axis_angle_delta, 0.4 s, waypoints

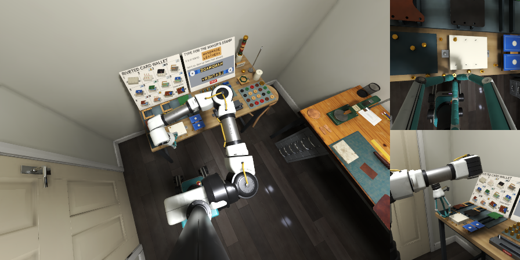R 417 33 40, 20 -16 -97, -43 -90 7, 8, tips 0 -10 200, 9 5 199, -9 5 199. Camera 107 -21 968, 34 -11 -93, -30 -95 0

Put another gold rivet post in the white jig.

position: 0.5 -0.3 -2.4; rotation: 0.29 -0.07 -0.96 0.5; gripper: 0.8; thumb: 0.0 0.0 0.0; index: -0.1 -0.1 0.0; middle: 0.0 0.0 0.0
